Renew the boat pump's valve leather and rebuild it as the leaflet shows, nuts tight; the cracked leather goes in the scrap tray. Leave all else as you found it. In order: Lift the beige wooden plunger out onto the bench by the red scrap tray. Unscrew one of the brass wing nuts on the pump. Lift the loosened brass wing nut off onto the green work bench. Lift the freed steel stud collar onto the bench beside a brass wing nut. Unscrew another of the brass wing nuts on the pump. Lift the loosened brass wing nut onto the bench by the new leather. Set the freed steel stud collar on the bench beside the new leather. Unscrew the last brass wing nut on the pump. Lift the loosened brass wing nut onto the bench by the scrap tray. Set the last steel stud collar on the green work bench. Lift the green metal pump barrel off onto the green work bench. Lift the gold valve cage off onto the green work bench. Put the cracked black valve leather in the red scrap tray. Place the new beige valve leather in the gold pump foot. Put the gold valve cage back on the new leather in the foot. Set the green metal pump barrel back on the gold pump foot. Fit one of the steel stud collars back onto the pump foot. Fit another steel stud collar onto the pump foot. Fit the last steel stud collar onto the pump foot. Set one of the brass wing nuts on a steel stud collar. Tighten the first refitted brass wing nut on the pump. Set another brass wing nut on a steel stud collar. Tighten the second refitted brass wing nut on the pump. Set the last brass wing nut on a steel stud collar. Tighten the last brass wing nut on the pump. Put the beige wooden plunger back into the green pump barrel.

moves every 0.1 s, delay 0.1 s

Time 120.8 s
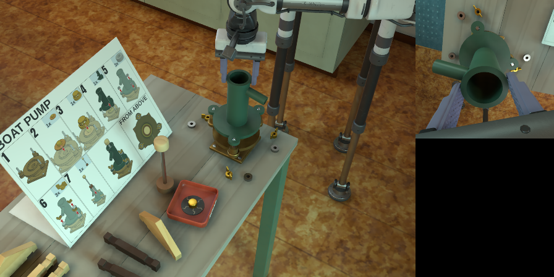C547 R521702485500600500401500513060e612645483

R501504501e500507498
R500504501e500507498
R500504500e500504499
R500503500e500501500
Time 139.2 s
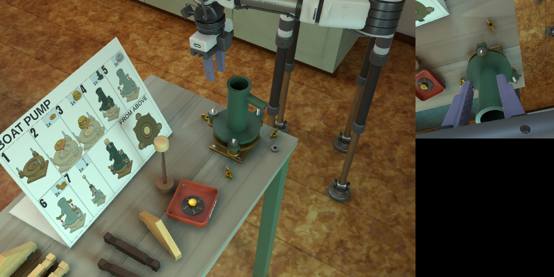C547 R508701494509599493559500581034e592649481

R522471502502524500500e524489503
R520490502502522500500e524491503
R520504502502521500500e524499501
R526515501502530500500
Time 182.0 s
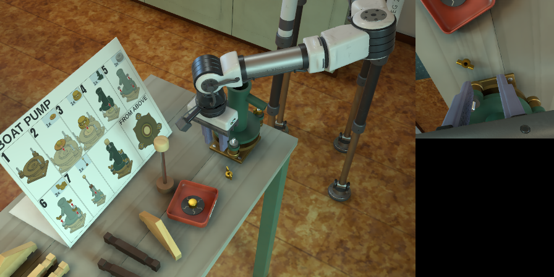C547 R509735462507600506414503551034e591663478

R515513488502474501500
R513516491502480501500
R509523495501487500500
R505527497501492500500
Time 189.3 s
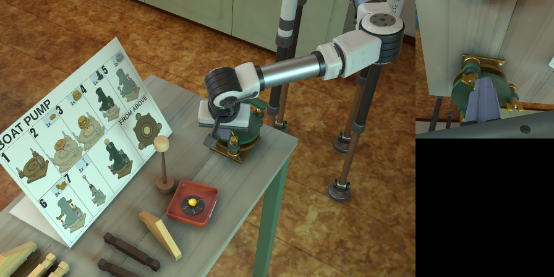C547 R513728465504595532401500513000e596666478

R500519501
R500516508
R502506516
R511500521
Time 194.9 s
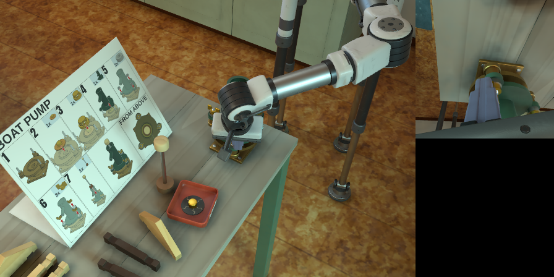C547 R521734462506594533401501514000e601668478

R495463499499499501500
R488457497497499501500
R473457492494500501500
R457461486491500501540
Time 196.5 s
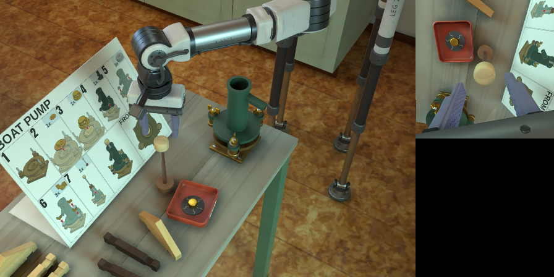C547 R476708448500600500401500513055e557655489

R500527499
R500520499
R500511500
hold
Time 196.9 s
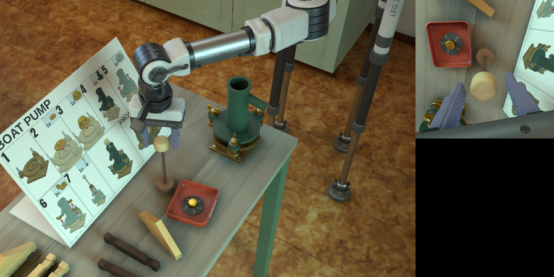C547 R476718448500600500401500513055e557659488

hold
R500500500500501500460
R500500500500501500460
R500500500500500500460
hold
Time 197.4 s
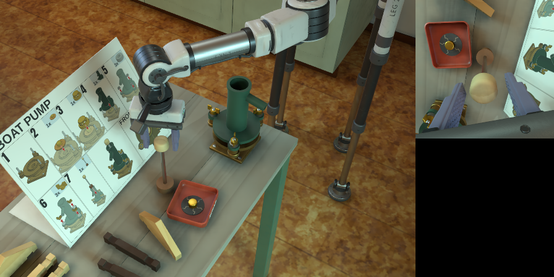C547 R476719448500600500401500514055e557660488

R500500500500500500460
R500500500500500500490
R500500500500500500490
R500500500500500500490
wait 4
R500485500
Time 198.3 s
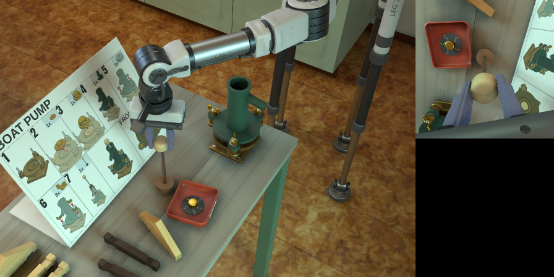C547 R476719448500600500401500513033e557660488

R501470501
R503454503
R505448504
R508445507
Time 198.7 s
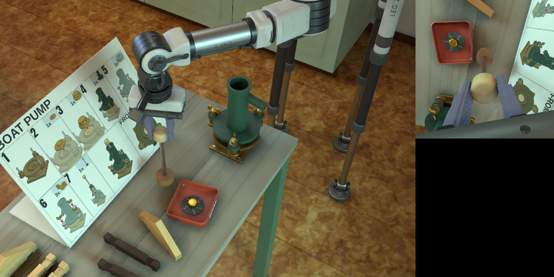C547 R476708448500600500401500513033e558655489

R512446510
R516449513
R520451516
R525455520
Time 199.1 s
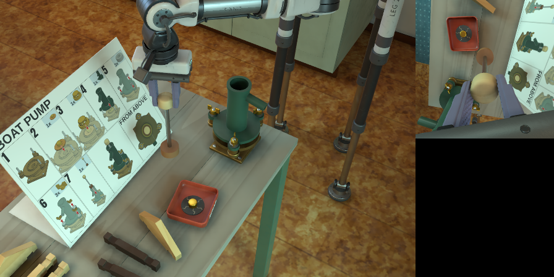C547 R481686452500600500401500513033e562643490

R529459524
R533465527
R535470529
R538476531
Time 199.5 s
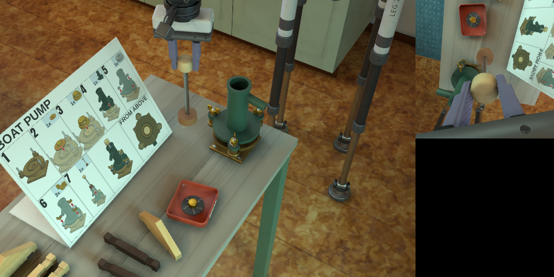C547 R493669461500600500401500514033e576632489

R539480532e545486501
R535486529e538495499
R529491524e529505496
R525496521e526507497
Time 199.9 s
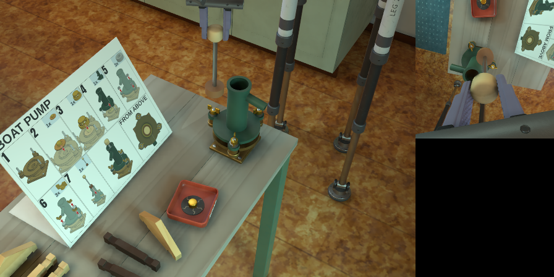C547 R508660474500600499401500514033e594626490

R525498520e526503499
R523504519
R520511517
R511510510
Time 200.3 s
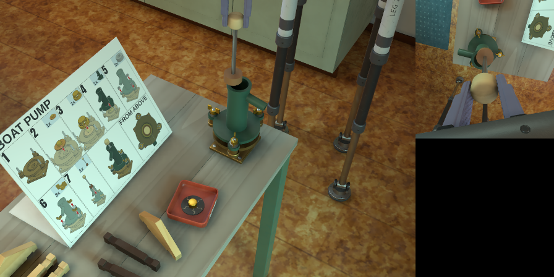C547 R518660482500600499401500514033e605628489

R504504503
hold
hold
R500500500
R500501500
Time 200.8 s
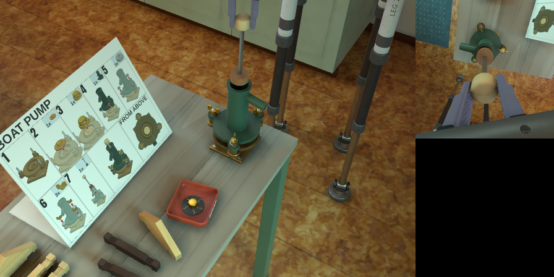C547 R521662485500600500401500514033e609629489

R500502500
R500504499
R500505499
R500506500
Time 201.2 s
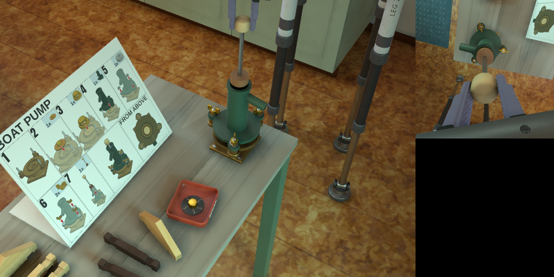C547 R521664485500600500401500514033e609629489

R500505501
R501505501
R501505500
R500506500
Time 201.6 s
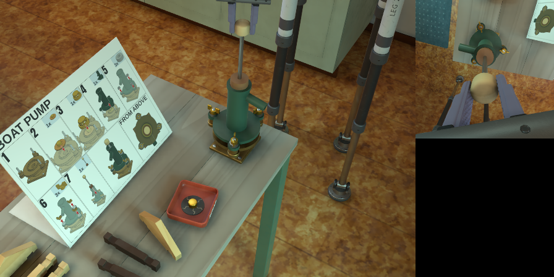C547 R521666485500600500401500514033e609630489

R500506500
R500505500
R500502500
hold
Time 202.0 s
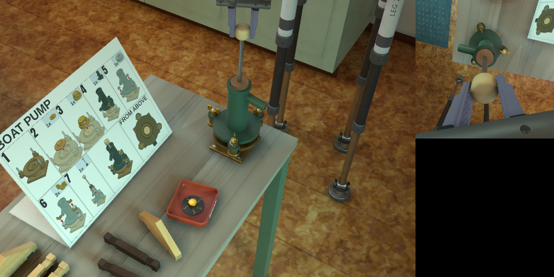C547 R521669485500600500401500514033e610631488

hold
R500510500
R500521500
R500531500
R500534500
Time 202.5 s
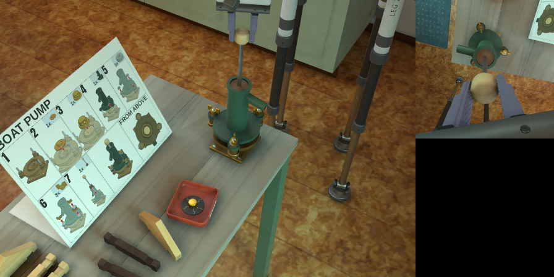C547 R521673485500600500401500514033e610633487

R500535500
R500535500
R500533500
R500530500
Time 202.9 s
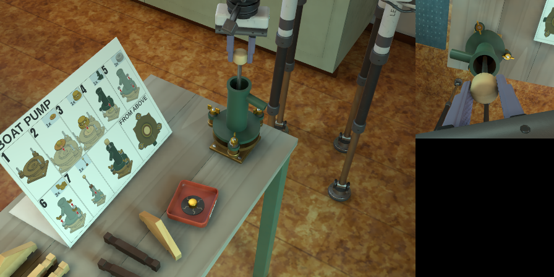C547 R521687485500600500401500513033e612639485

R500522500
R500513500
R500505500
R500501500
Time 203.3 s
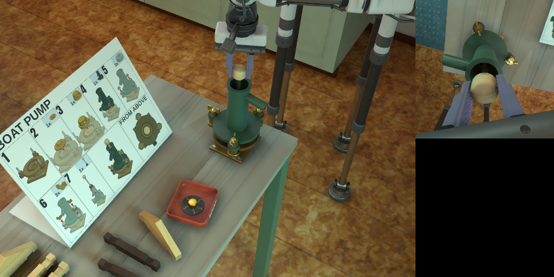C547 R521697485500600500401500513033e612643484

hold
hold
R500500500
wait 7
R500500500500500500522
hold
hold
hold
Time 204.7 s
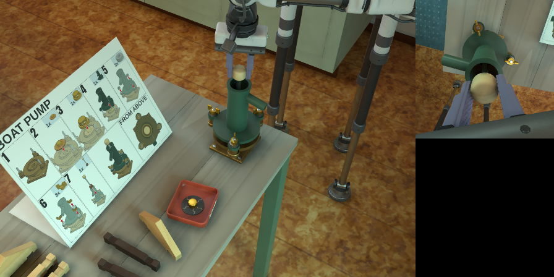C547 R521697485500600500401500513035e612643484

hold
hold
R500498500
R500491500
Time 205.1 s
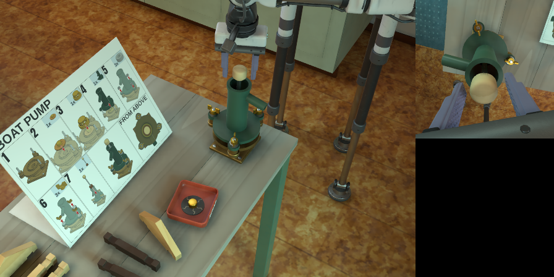C547 R521697485500600500401500513055e612643484

R500482500
R501474501
R502468502
R508459509
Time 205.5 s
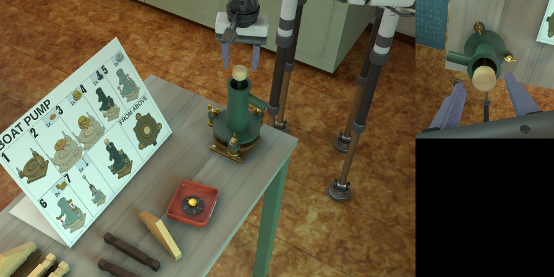C547 R521689485500600500401500513055e612640485

R516456518500500500535
R526465529
R531480534
R528492530e525498508
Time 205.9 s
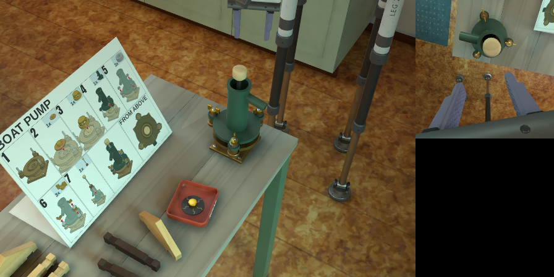C547 R529674494500600499401500514063e617632489

R520499522
R510501512
hold
hold
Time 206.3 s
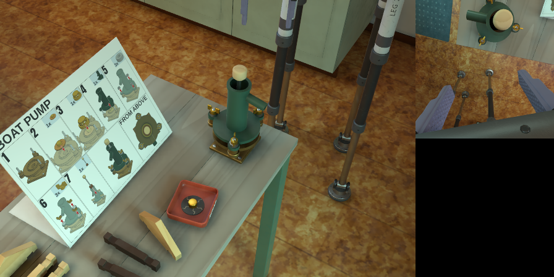C547 R536673501500600499401500514090e625631492

R500501500
hold
hold
hold
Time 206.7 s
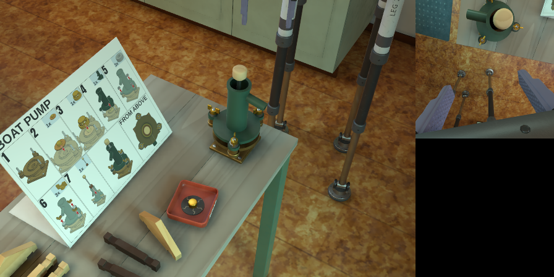C547 R536673501500600500401500514090e625631492

hold
hold
hold
hold
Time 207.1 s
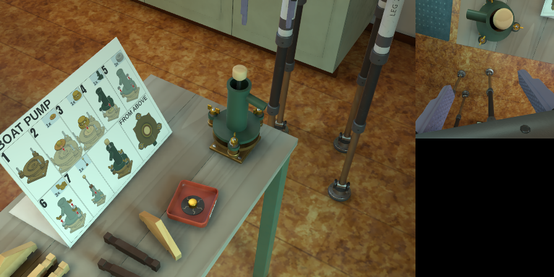C547 R536673501500600500401500514090e625631492

done
